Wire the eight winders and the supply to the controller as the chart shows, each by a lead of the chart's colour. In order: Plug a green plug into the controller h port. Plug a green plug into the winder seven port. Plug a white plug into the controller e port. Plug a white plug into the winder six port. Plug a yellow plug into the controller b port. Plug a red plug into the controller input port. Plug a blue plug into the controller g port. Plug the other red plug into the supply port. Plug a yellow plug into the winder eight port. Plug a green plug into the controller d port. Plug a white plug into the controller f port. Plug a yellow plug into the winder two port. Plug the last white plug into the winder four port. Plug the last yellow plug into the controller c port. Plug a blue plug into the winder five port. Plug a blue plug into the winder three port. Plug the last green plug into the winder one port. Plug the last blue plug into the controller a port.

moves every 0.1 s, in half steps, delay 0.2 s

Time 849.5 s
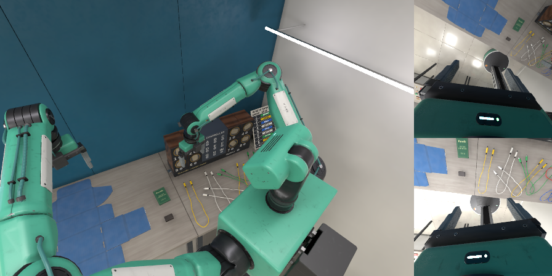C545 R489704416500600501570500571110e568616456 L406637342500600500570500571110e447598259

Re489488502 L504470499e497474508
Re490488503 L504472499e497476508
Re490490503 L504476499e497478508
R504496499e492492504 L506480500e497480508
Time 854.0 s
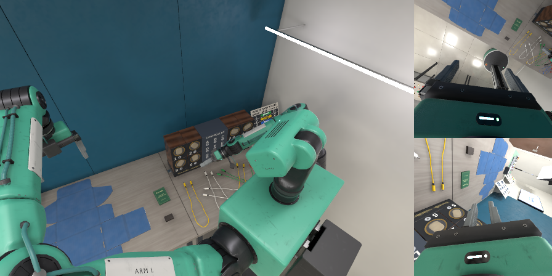C545 R498753446416547473478424439026e624680472 L406628342500600500570500571110e447589260

R501496496
hold
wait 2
R506510508486514497500
R510524520475530493500
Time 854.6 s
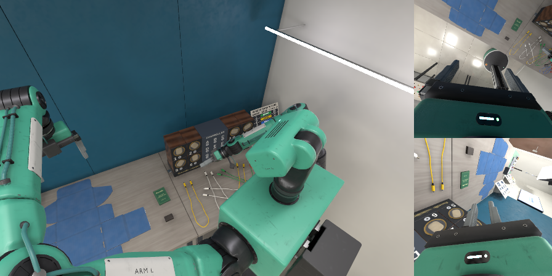C545 R498753446416547473478424438026e624680472 L406627342500600500570500571110e447589260

R517536529464542489500
R521536535460548486500
R525538538457550485500
R525538538456550487500
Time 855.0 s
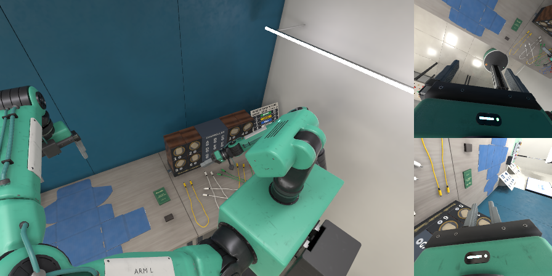C545 R500758450413547482463416461026e629687469 L406627342500600500570500571110e447589260

R525540538455550488500
R527542537455550488500
R529540538457550489500
R529540538457550489500
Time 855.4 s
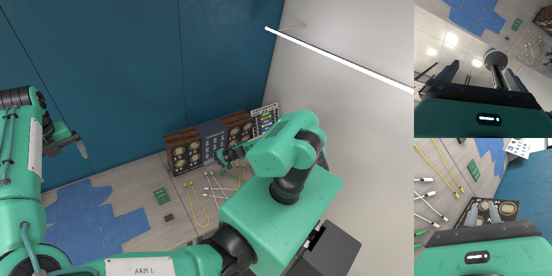C545 R505767458414551498449414506026e635695464 L406627342500600500570500571110e447589260

R530540536457552491500
R530540534458552494500
R531538532458552492500
R532536535458552492500
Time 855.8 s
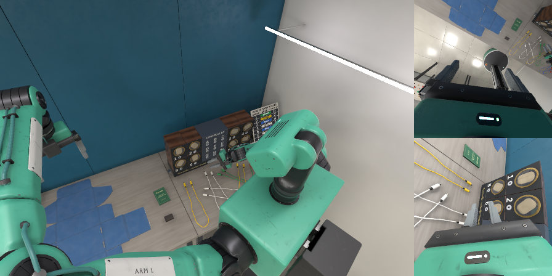C545 R511775466419558510454427550026e639702459 L406627342500600500570500571110e447589260

R533538533460554492500
R536544530460556492500
R537548528462556493500
R537550526462554493500
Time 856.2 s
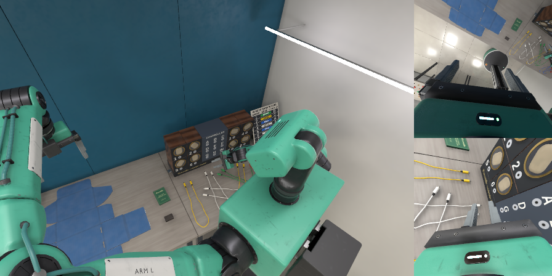C545 R518784473428567521477449583026e641707455 L406627342500600500570500571110e447589260

R537552526462554493500
R539554529465556492500
R538554530467558492500
R535550532469558493500
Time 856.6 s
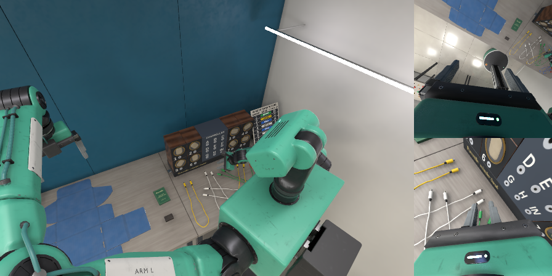C545 R525795479441576527512475596026e641713451 L406627342500600500570500571110e447589260

R530544528470552494500
R524534521477542494500
R518524515484530497500
R512516508490520499500
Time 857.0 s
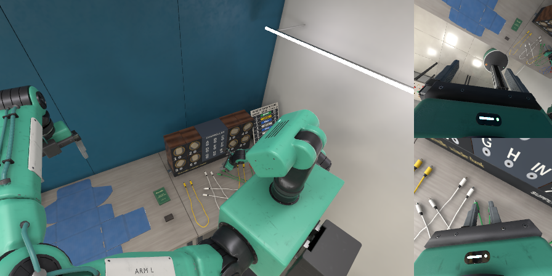C545 R532805486455585528547496588026e638719448 L406627342500600500570500571110e447589260

R509508505494512498500
hold
hold
hold
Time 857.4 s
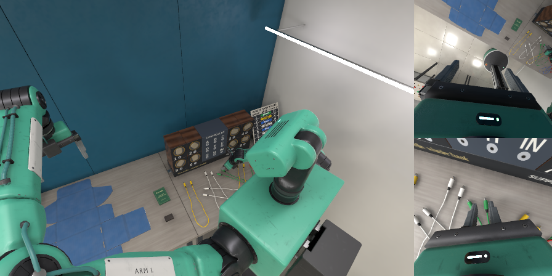C545 R534809487461588528559501581026e637721447 L406627342500600500570500571110e447589260

R501512503502500501500
R500528506503500503500
R500538506503500503500
R501538504
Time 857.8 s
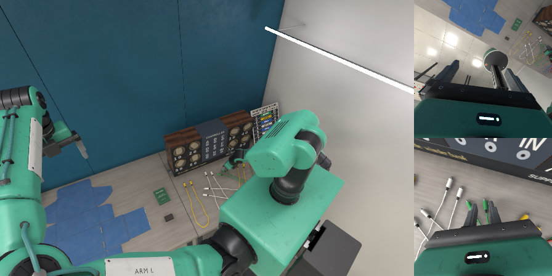C545 R534811488460587529559500581026e636722446 L406627342500600500570500571110e447589260

R501530503
R500520500502500501500
hold
hold
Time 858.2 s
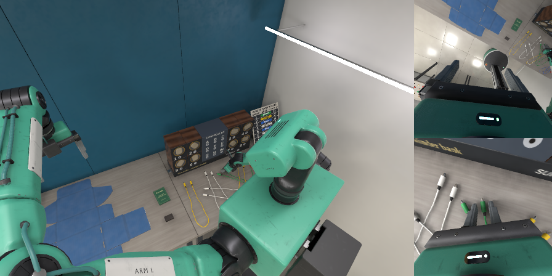C545 R534818489459586530559500581026e634725444 L406627342500600500570500571110e447589260

R501498498
hold
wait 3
R500498500
hold
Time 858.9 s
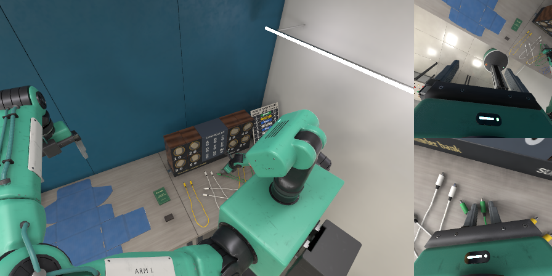C545 R534819489459586530559500581026e633726444 L406627342500600500570500571110e447589260

hold
hold
R503498497500500500474
R505498498
hold
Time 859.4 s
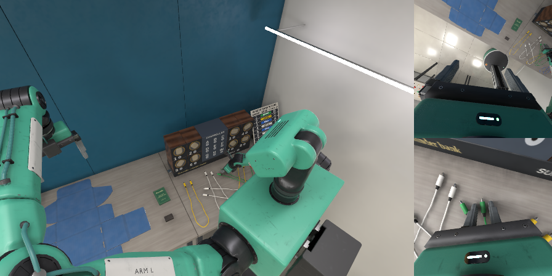C545 R534819489459586530559500581016e633726444 L406627342500600500570500571110e447589260

hold
hold
hold
hold
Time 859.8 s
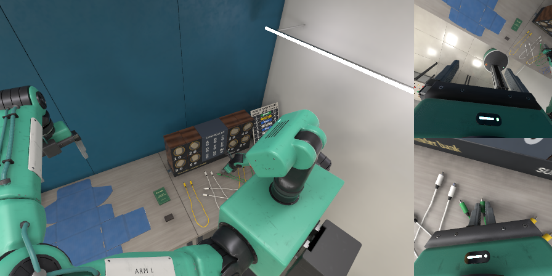C545 R534819489459586530559500581011e634726444 L406627342500600500570500571110e447589260

hold
R501474498500502500500
R501452498500504500500
R503436499500516500500
R501438498500526500500
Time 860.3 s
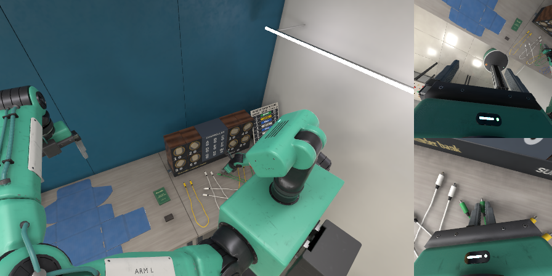C545 R534815489460586530559500580011e636724445 L406627342500600500570500571110e447589260

R497440501500532500500
R492448504500534500500
R480462503500534500500
R468474508500532500500
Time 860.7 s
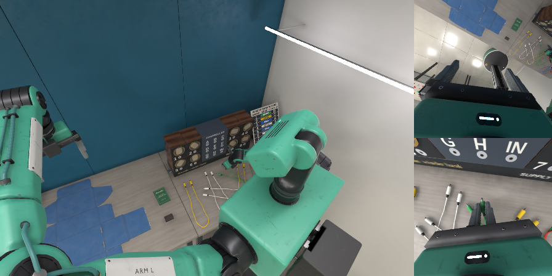C545 R534803489466586537573500568011e637724444 L406627342500600500570500571110e447589260

R462488525500528500500
R463498540500522500500
R469504540500514500500
R481502529
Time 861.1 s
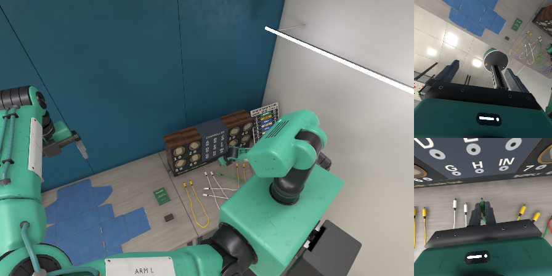C545 R528799493474587543586500551011e627730442 L406627342500600500570500571110e447589260

R492498516
hold
hold
hold
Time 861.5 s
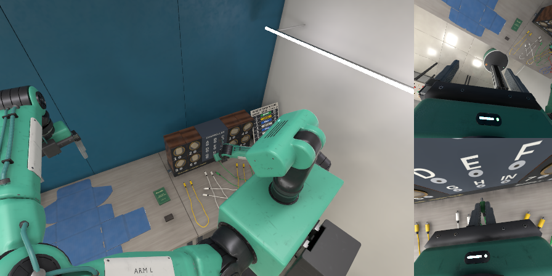C545 R524800499476587544588500547011e623731443 L406628342500600500570500571110e447589260

hold
R495502513
R491502526
R488500528
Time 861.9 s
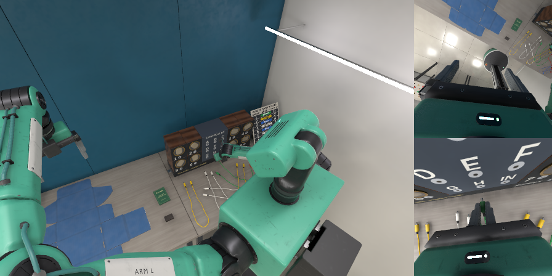C545 R524800499476587544588500547011e622731443 L406627342500600500570500571110e447589260

R489498519
R491498514502500501500
R493496514e484494509
R495498513
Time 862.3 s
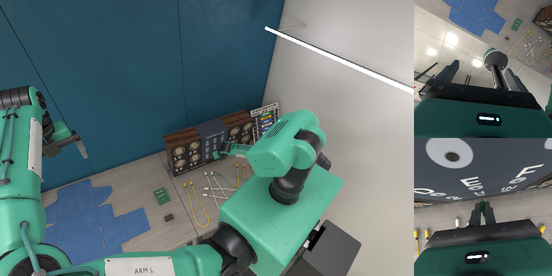C545 R521800504476587544588500547011e618731444 L406628342500600500570500571110e447589260

R493498514
R492498516
R491498518
hold
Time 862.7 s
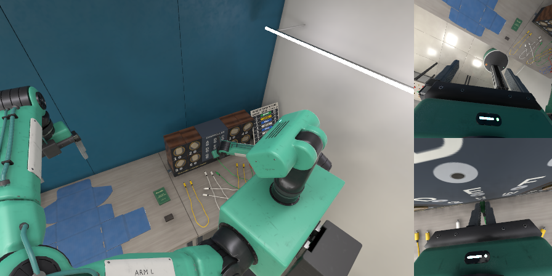C545 R521800506477587544588500547011e616730446 L407627341500600500570500571110e447589260

R496498511
R498498506
R501498503
R503498499
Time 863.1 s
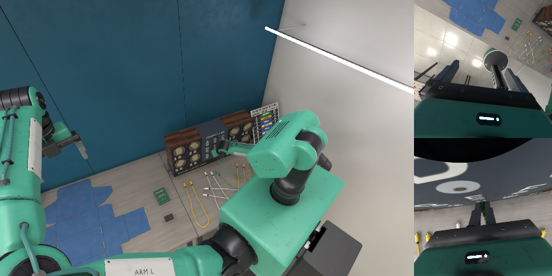C545 R520800507477587543588500547011e616730446 L406627342500600500570500571110e447589260

R503498497
R504498495
hold
hold
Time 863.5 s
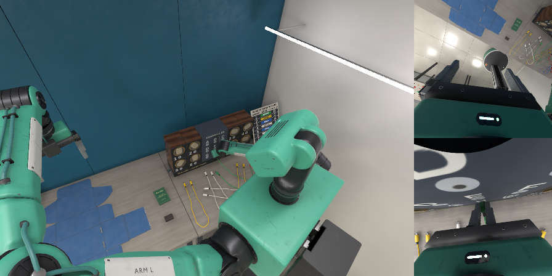C545 R520800507476586544588500547011e617730446 L406628342500600500570500571110e447589260

hold
R503496499
hold
hold
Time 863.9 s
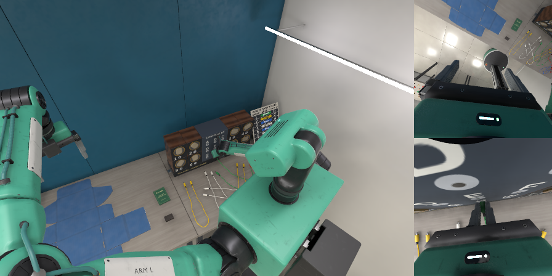C545 R520800507476586545588500547011e617730446 L406627342500600500570500571110e447589260

hold
R503498497502500501515
hold
hold
hold
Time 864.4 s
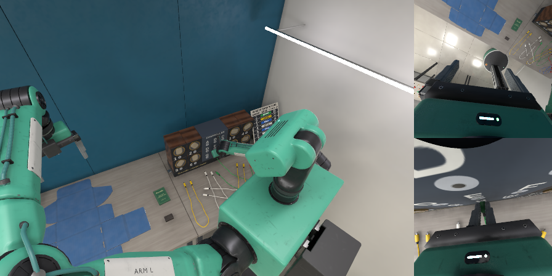C545 R520800507476586545588500547023e617730445 L406627342500600500570500571110e447589260

R502492494
R508478484498500499500
R515464469498498499500
R520456450498492499500
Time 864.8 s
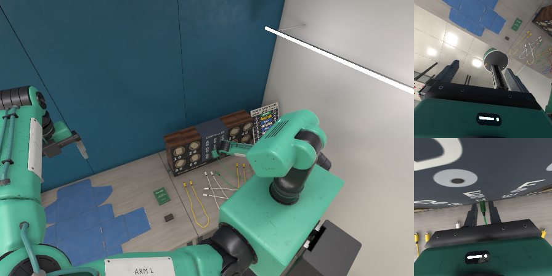C545 R520799506476586545588500547026e619730445 L406628342500600500570500571110e447589260

R521458433500484500500
R517470428500476500500
R511490427498474499500
R508506431498476499500
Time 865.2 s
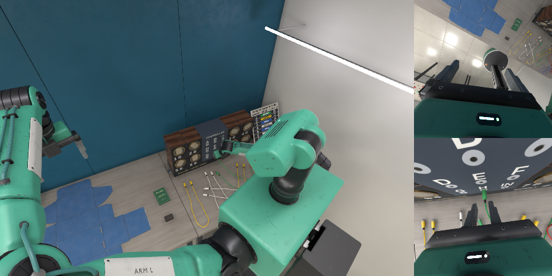C545 R524791495473586543584500554026e629727445 L406627342500600500570500571110e447589260

R505516444498480499500
R503522467498488499500
R503520486500494500500
R502512494
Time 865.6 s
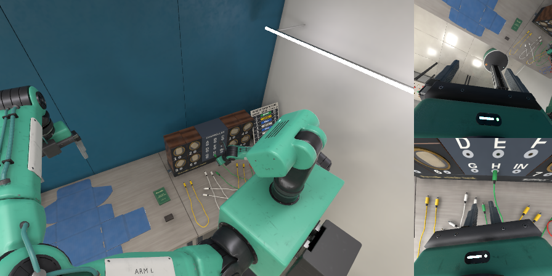C545 R525793483467587537574500567026e633726444 L406628342500600500570500571110e447589260

hold
hold
R499502502
R497512503499502502500
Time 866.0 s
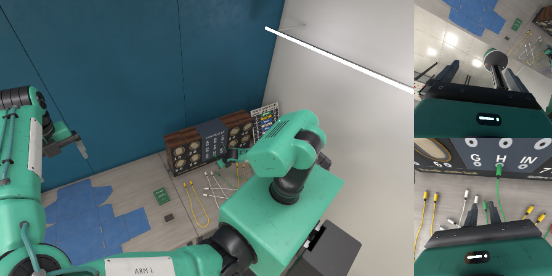C545 R525795482467587536573500568026e633727443 L406627342500600500570500571110e447589260

R497538501
R500564500e481520487
R501576498
R502570501502500501500
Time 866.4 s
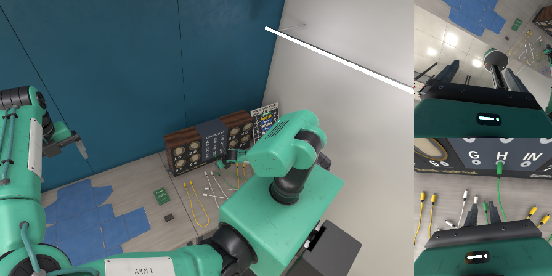C545 R524803482466587536574501567026e631729441 L406627342500600500570500571110e447589260

R503560497
R503548499
R501530498
R501516498
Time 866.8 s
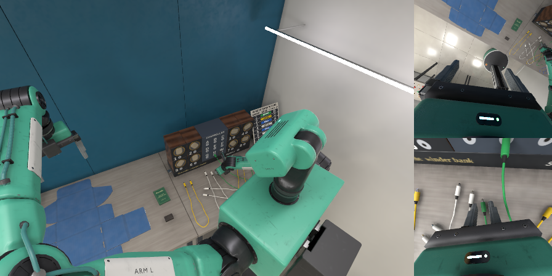C545 R524816482466587537574500567026e627734438 L406627342500600500570500571110e447589260

R501506498
hold
hold
hold
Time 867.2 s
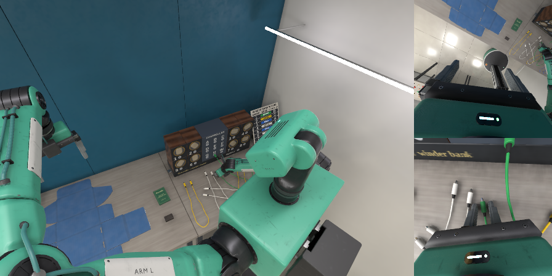C545 R524819482466587537574500567026e626735437 L406627342500600500570500571110e447589260

hold
R502498501
hold
R502498501
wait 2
R503498499500500500474
R503498497
R503498497
hold
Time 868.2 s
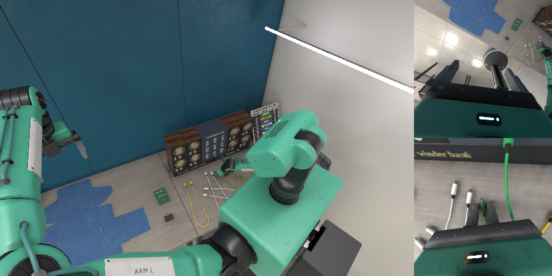C545 R524818482466587537574500567011e626735437 L406627342500600500570500571110e447589260

hold
hold
hold
R503476499
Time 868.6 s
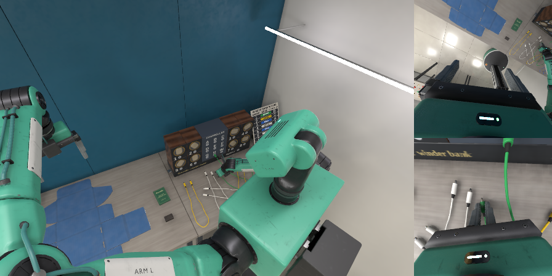C545 R525818482466587537574500567011e626735437 L406627342500600500570500571110e447589260

R503450499
R503424499500504500500
R503410499500506500500e519472524
R507402505500508500500e520468526
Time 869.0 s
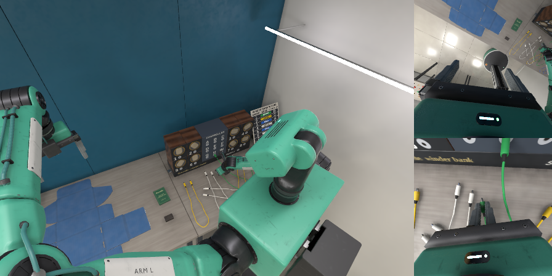C545 R525810482467587537575500566011e629732439 L406627342500600500570500571110e447589260

R519406513500510500500e525466526
R542436530500512500500
R564470546500512500500
R580500556500512500500
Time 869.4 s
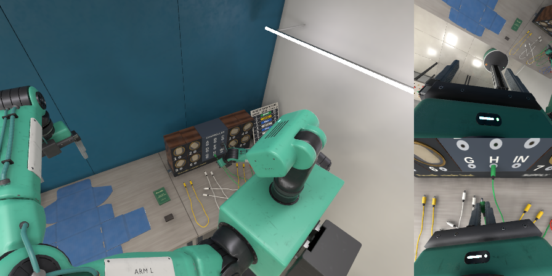C545 R529792485469587539579500561011e636725444 L406628342500600500570500571110e447589260

R584518557500512500500
R582526557500512500500
R580526556500512500500
R579528558500510500500
